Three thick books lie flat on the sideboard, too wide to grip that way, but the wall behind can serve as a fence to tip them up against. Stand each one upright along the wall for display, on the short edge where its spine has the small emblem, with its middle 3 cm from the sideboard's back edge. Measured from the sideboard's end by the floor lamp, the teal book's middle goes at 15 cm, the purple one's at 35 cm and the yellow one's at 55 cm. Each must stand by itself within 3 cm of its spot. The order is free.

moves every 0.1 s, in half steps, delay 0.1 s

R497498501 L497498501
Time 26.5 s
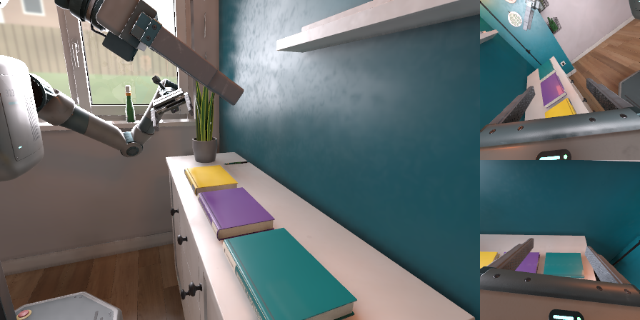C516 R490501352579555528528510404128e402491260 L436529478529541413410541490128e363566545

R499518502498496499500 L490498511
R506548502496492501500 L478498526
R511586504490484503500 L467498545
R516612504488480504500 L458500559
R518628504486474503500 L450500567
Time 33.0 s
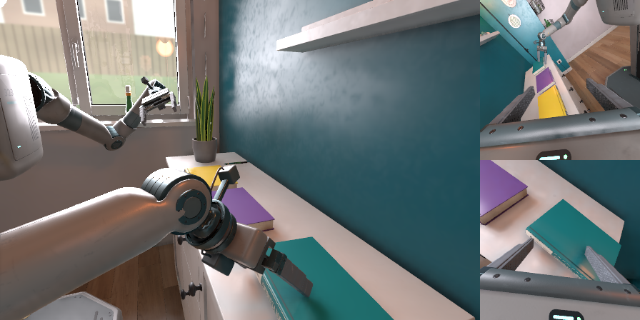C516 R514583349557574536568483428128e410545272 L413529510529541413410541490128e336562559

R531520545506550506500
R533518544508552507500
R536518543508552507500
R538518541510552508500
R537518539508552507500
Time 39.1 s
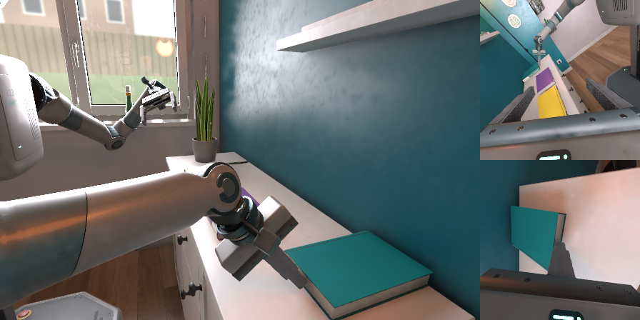C516 R528586348559577523428564473000e425528276 L413528509529541413410541490128e336562559

hold
hold
hold
hold
R508490501
R508478503
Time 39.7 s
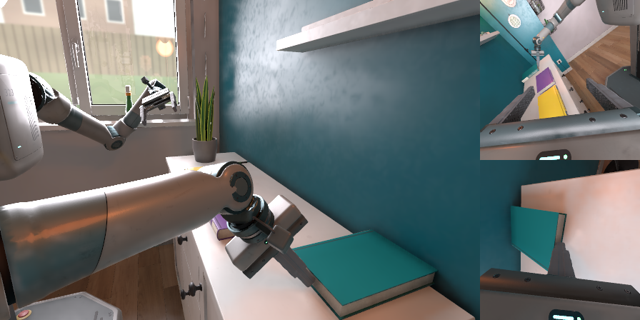C516 R529586348559578523427563473000e426529277 L413529510529541413410541490128e336562559

R508460503
R509438503
R513420505
R517410506501500498500
R524404509499500502500
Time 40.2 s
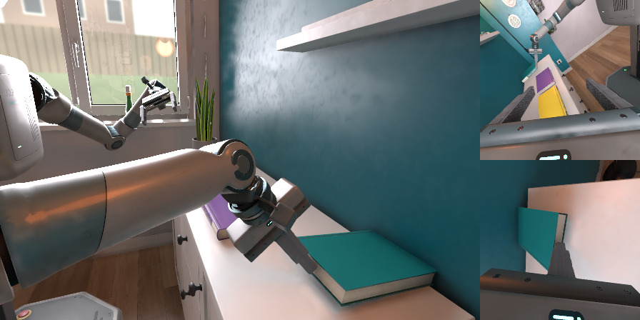C516 R530575348558578522427562472000e427526277 L413528509529541413410541490128e336562559

R532398511498500506514
R535400515495500507500
R539404516495502509528
R548416519490504509500e571478570
R554426521485506512500e579468583
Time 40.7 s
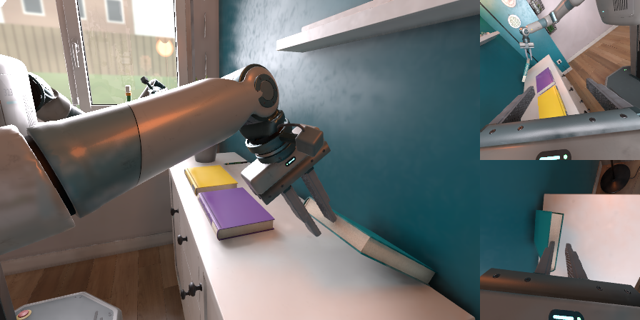C516 R536554350553583519422556471027e437522286 L413528510529541413410541490128e336562559

R563428525481510506500
R570430529480512501500
R570440529482512496500
R569452527486510491500
R561464524492508480500
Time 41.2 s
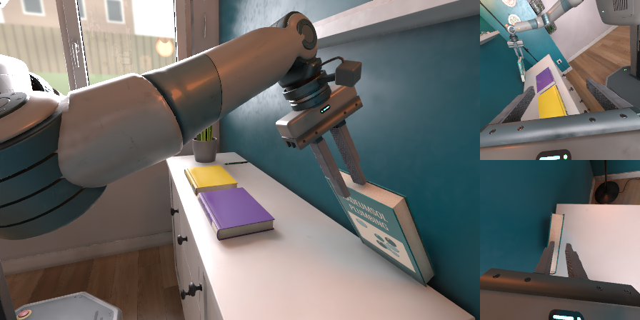C516 R550540356552585505419551470028e452515304 L413529510529541413410541490128e336562559

R555474520499508468500
R545482516504506459500
R538488512508506460510
R543482505501508473500
R551478501491510488522
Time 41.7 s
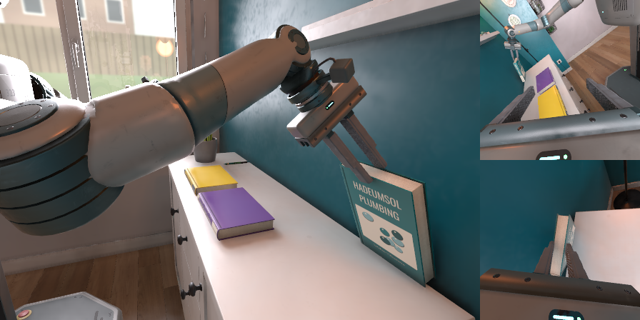C516 R560536359571570502432569475028e452518305 L413528510529541413410541490128e335562559

R551478501480514503500
R540484502472518513524
R525496501469520516500
R515506499466520518500
R510516495464520517500
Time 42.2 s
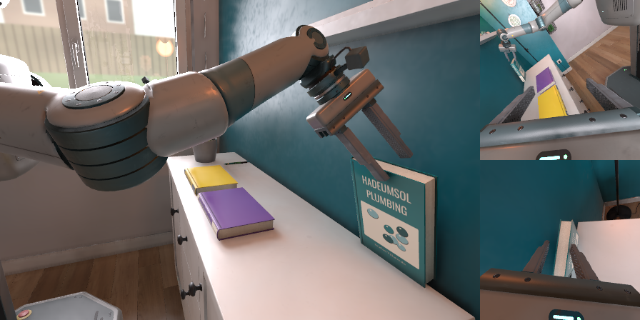C516 R568534359564574480424558471052e461511323 L413529510529541413410541490128e336562559

R510524495464518517500
R510530497463516514500
R510532497463514514500e522480605
R508530496462512516500e518474610
R508524496467510516496e512472615 Le502498501
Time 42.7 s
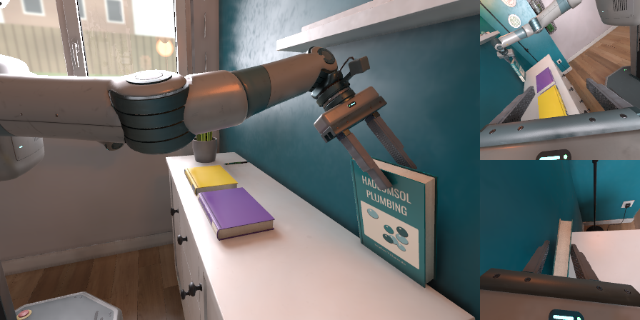C516 R571541359551572453414539467052e466507344 L413529510529541413410541490128e335562559

R501514496476508515500e504480595
R497508497486504510500 Le504504499
R493500495494500506500
R495500496499500504500
hold
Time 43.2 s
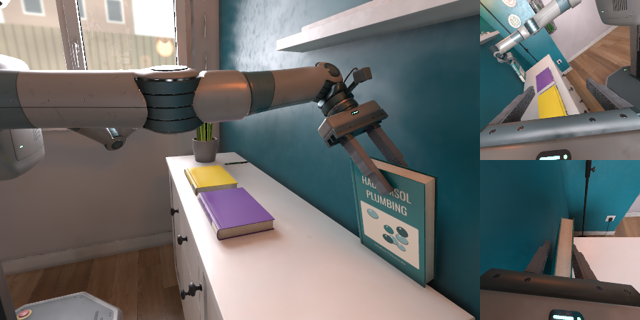C516 R571543358544570443410528466048e466504356 L413529510529541413410541490128e335562560

R498498499500500500460
R496498499500500500460
R496500499500500500460
R497500497500500500490
R496500499500500500490
R496500499500500500490
hold
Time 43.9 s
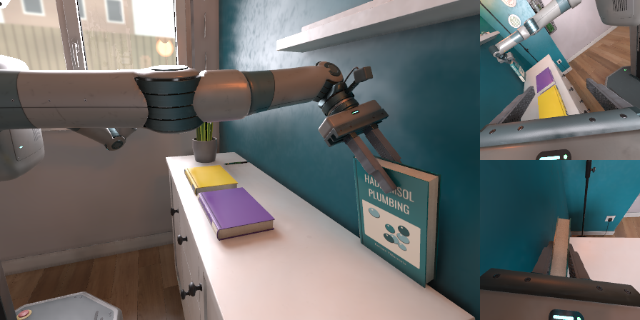C516 R571543358544570443410529466032e466504356 L413529510529541413410541490128e335562560

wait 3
R493486495499500502500
R490474492498500506500
R485470488497500509500
R481470487497500509500
R482482491497500508500
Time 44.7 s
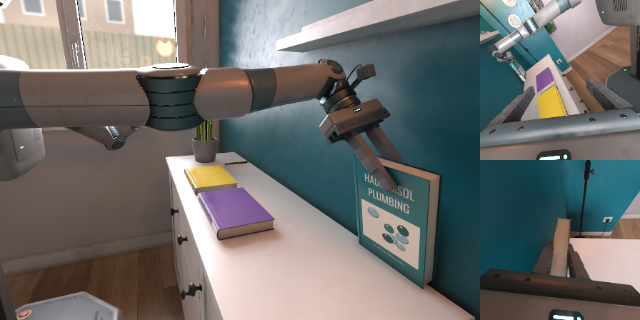C516 R570541357540571442409524466032e466502357 L414529510529541413409541490128e335562560

R484488492498500506500
R489500494499500504500
R492504497
R494508498
R496508499501500498510
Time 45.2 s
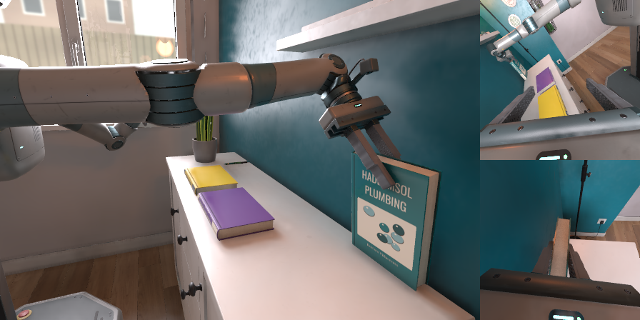C516 R568541356537572441408519465032e466502357 L413529510529541413409541490128e335562560

R496504499501500498508
hold
hold
R500500500500500500505
R508492503502500494500
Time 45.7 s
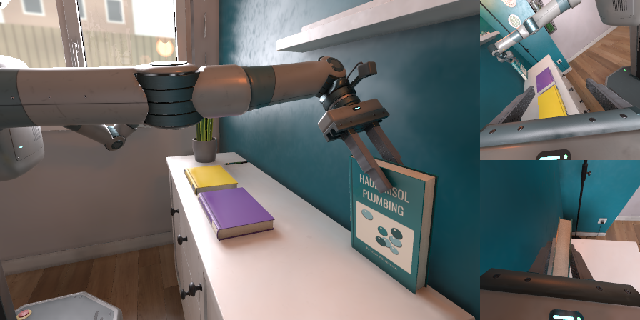C516 R568542356538572442408520465040e466502357 L413529510529541413410541490128e335562560

R517480506504500489500
R523474508506500483500
R524472509507500481500
R523474508506500483500
R523476508506500483500
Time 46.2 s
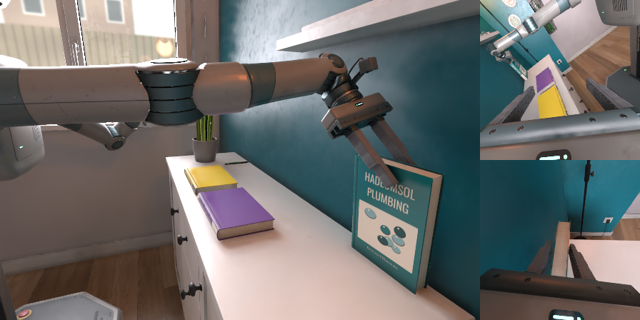C516 R572538358544570444411529466045e466501358 L413529510529541413410541490128e335562560

R521478507505500485503
R517482506505500487500
R509484503503500491500
R502488501
hold
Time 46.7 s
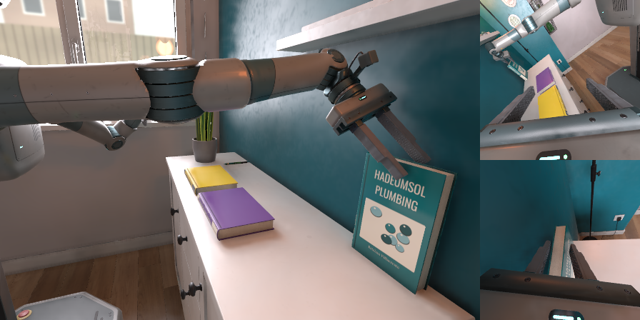C516 R577534359551567446414539467048e466500358 L413529510529541413410541490128e335562560

hold
hold
R497498497
hold
hold
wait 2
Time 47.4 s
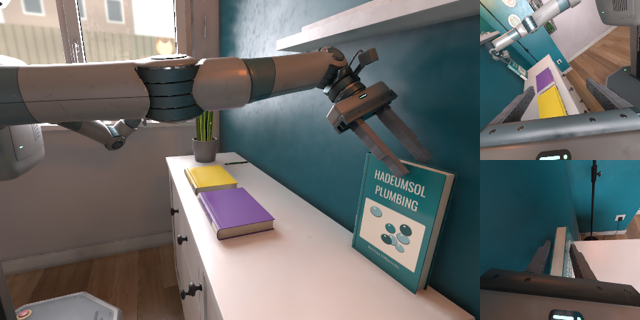C516 R577533359551567446414539467048e466500358 L413529510529541413410541490128e335562560

hold
R496498499
R496494499501500496504
R494484498503500492500
R493474495505500485509
R491466495509500480500
R480466495507494479500
R460470499500484487500
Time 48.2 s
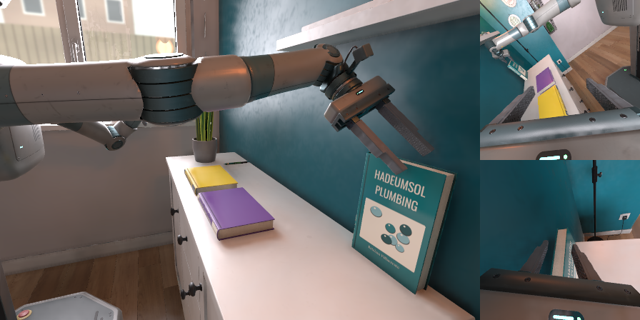C516 R576529359557564448418548469058e466500347 L413529510529541413410541490128e335562560

R441478504492474497500
R434486512486464503500e481504404
R431496522483458505504e479500410
R432502531483456507500e475504417
R427508538483456507509
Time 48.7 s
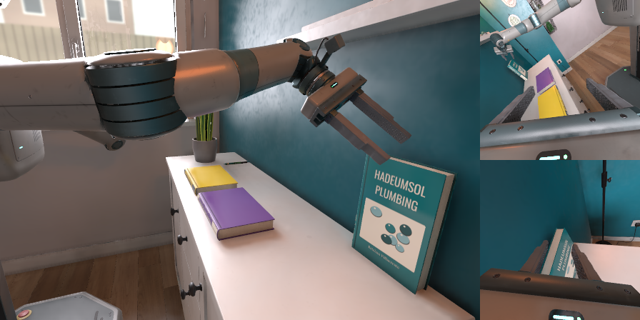C516 R564525362569559458429547448062e461501325 L413529510529541413410541490128e335562560

R426514541483456507500
R421516548483454507509
R417520553483454507500
R412524556483454507508
R411526559483454507500
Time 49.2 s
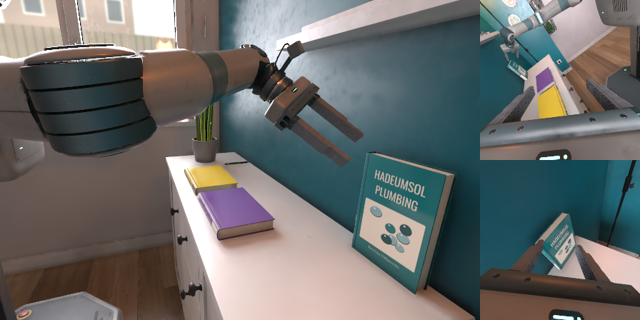C516 R548529372578558475449536422088e456504312 L413529510529541413410541490128e336562560

R409530563483454507509
R406532566483454507500e488502479
R406536568483456507508e492502482
R404538568483456505500e494506487
R404540568483456505509e498510493
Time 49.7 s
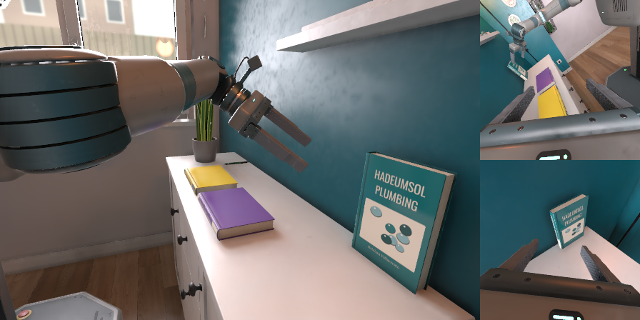C516 R529535385581559494477524406105e454505307 L413529510529541413409541490128e335562560

R404542568482454504500e498510495
R406542568481454506509e501510498
R406544566483454507500e501508503
R407546564483456507506e504512506
R408546561483456505500e504512506
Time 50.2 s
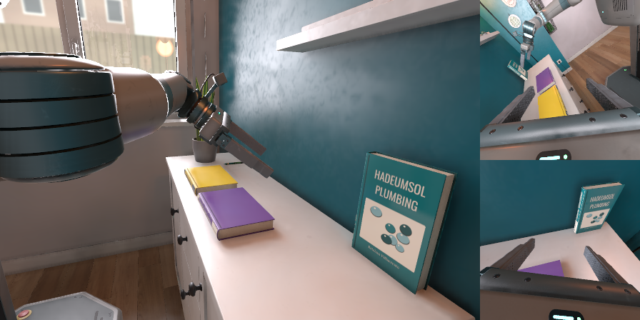C516 R509545400578562513509510401128e453507306 L413529510529541413410541490128e335562559

R411548558483454505500e504510508
R415548553483454505500
R419548549483456507500
R421548544483456507500
R426548540483456507500
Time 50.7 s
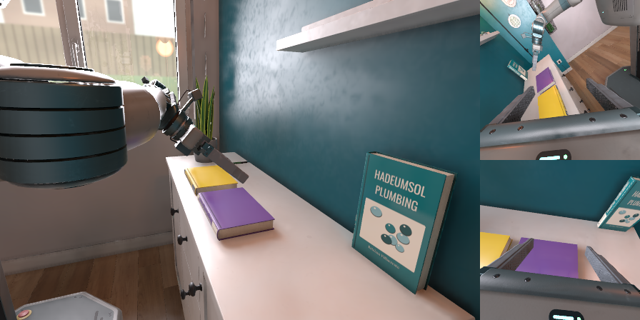C516 R490555412568567529541498409128e454509308 L413529510529541413410541490128e336562560

R431548533483454505500
R438548525483454505500e496506494
R443548518483454505500e493504489
R452544510485458505500e492498487
R462538506488464504500
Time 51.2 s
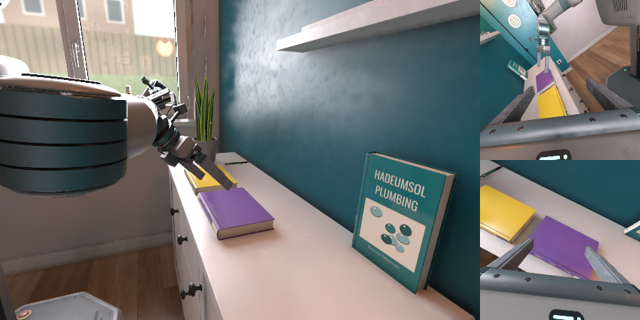C516 R477566418554574541569489428128e454511307 L413529510529541413410541490128e335562560

R472528501490474503500
hold
R492504499497494501500
hold
hold
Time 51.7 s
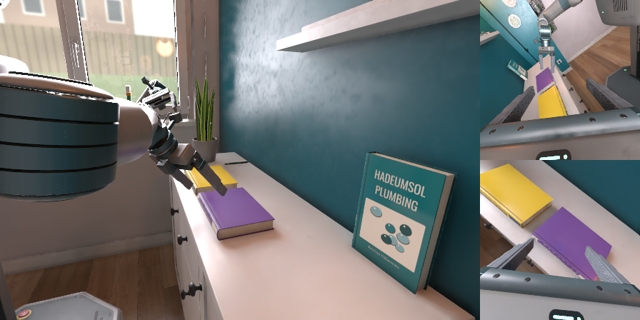C516 R472570419547577544579487439128e453511305 L413529510529541413410541490128e336562560

R500524500
R502550501
R508568503
R513564505e501536509
R515554505
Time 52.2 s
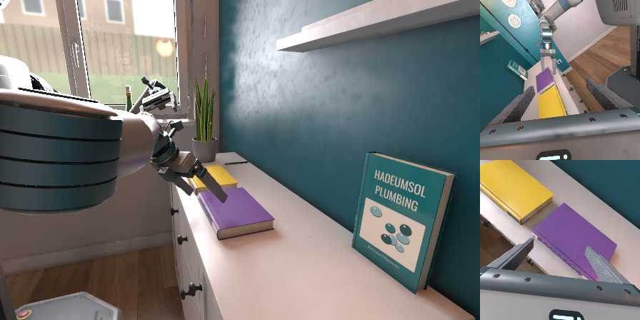C516 R473579419546577544579487439128e453517306 L413529510529541413410541490128e336562560

R511542504
R508526503
hold
hold
hold
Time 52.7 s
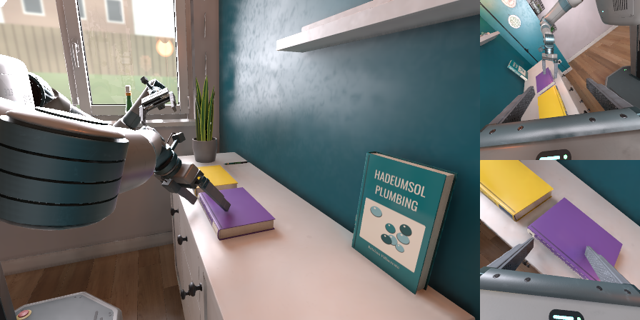C516 R475583420550576543578484439128e453519308 L413528510529541413410542490128e335562559

R502520501
hold
R508520503503502510500
R520518505505514510500
R531518509505528510500
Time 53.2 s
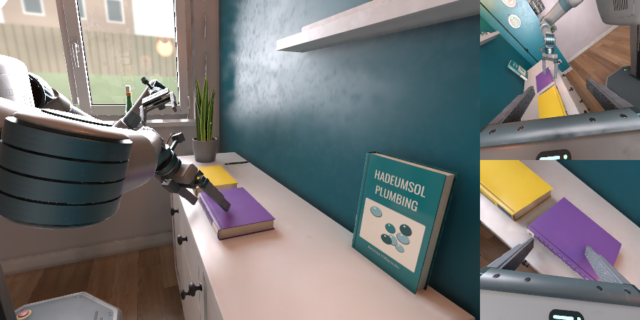C516 R476583420551575542576483438128e454520310 L413529510529541413410541490128e336562559

R539518510505538510500
R545520510506544508500e523516559
R548520509506548508500
R552518508506550508500
R550520507506552508500
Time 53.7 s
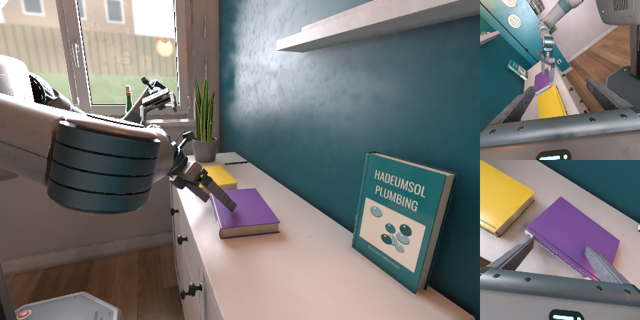C516 R484583423560575527558483420128e460522323 L413529510529541413410541490128e336562559

R555518507507552509500
R556520505508552507500
R556518503509552505500
R559518502509552505500e510516561
R559520500509552505500
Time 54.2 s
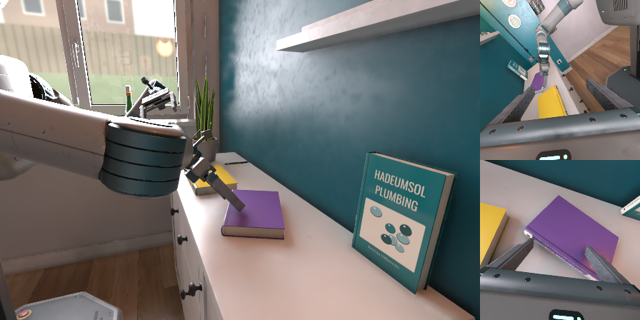C516 R495583425565575506528483406128e463524339 L413529510529541413410541490128e336562559

R563520497509552505500
R565518498509552503500
R563518495510552501500
R564518493510552501500
R563520491510552501500e501508558
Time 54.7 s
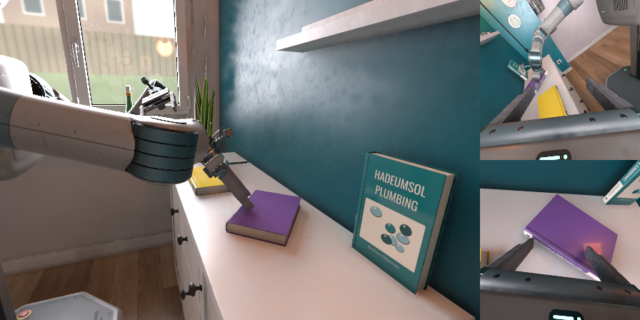C516 R507583425563576483495483402128e465525353 L413529510529541413410541490128e336562560

R565520489510552501500e502492560
R566518488511552500500e501488562
R567518486511552500500e497498561
R569518484511552498500e494506564
R568518482510550497500
